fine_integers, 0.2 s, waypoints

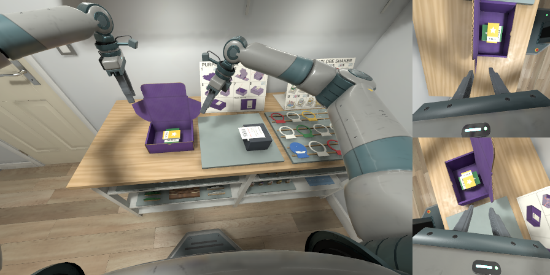R 655 -55 995, 8 38 -92, 88 -46 -11, 47. L 694 267 1048, -2 -1 -100, -98 -20 2, 47. Base. Head -6 49. Camera 134 -7 1386, 65 -6 -76, -10 -100 0
65460,-5532,99489,-24278,-14404,-3872,4671,69381,26705,104827,24204,-19798,-154,4659,0,0,0,-977,8513

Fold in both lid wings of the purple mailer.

68764,-6791,100025,-20481,-17956,-4885,4971,70866,26153,104829,22671,-21538,-184,4959,1,-10,1,-950,8503
